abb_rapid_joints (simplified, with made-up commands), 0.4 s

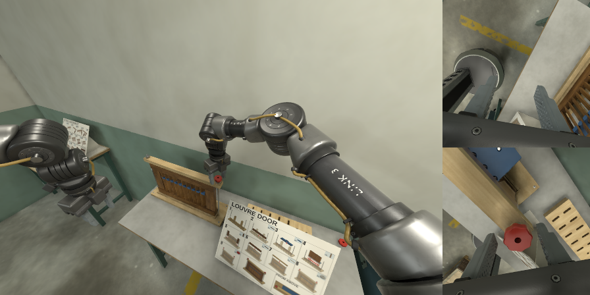R joints 102 -6 -123 57 -67 29 125, 626 -45 330, 0 0 -100, 51 -86 0, 56. L joints 119 49 -121 118 -74 12 -133, 460 351 383, 0 0 -100, 94 -33 0, 54. Torso joints 942. Base. Camera 138 -9 837, 82 -9 -56, -11 -99 0
T_ROB_R: MoveAbsJ [102.4,-6.2,-122.9,56.8,-67.1,28.7,124.7], v10, fine, tool0;
T_ROB_R: g_MoveTo 56.5;
T_ROB_L: MoveAbsJ [119.0,49.1,-120.9,118.2,-74.1,12.3,-133.4], v10, fine, tool0;
T_ROB_L: g_MoveTo 53.7;
Set_torso [942.2];
Set_base [0.0,0.0,0.0];

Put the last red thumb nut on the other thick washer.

T_ROB_R: MoveAbsJ [106.6,-2.8,-119.9,61.8,-70.3,28.9,126.7], v150, fine, tool0;
T_ROB_L: MoveAbsJ [119.0,49.0,-120.9,118.3,-74.1,12.3,-133.3], v10, fine, tool0;
